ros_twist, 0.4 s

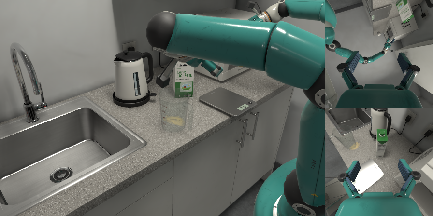R 647 -288 285, 55 65 -53, 80 -59 10, 96. L 392 203 394, 28 -81 -52, 92 6 39, 96. Camera -55 732 666, 64 -56 -52, -66 -75 -1

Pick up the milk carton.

right_twist: {linear: {x: 0.156, y: 0.107, z: -0.150}, angular: {x: 0.16, y: 0.10, z: -0.01}}
right_gripper: {position: 0.096}
left_twist: {linear: {x: 0.000, y: 0.000, z: -0.002}, angular: {x: 0.34, y: -1.03, z: -0.65}}
left_gripper: {position: 0.096}
